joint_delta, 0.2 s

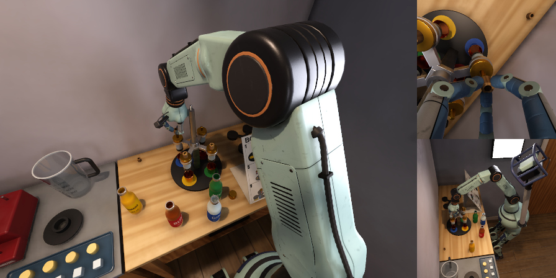R joints -10 22 89 1 50 3, 553 107 236, 18 7 -98, 98 10 19, 12, tips 0 -13 146, 13 7 146, -12 7 146. Torso joints 282. Base. Camera 45 179 712, 63 -26 -73, -39 -92 0

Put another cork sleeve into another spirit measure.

R501521467500545501488t500512494i483491490m515493492 B500500500
